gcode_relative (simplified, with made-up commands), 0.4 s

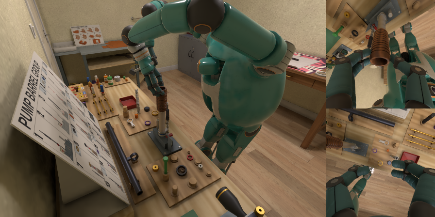R 445 -109 334, 21 15 -97, 58 -82 0, 44, tips 0 -31 130, 12 30 130, -12 30 130. L 403 90 289, -41 20 -89, -42 -91 -1, 38, tips 0 28 145, 12 -28 146, -12 -28 146. Base. Camera 542 733 617, -19 -82 -54, -97 23 -1

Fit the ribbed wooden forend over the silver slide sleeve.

T1 G91 G1 X0.0 Y0.0 Z0.0 A0.0 B0.0 C0.0 S44.5
T2 G91 G1 X-0.2 Y0.1 Z-60.4 A0.0 B0.0 C0.0 S23.4
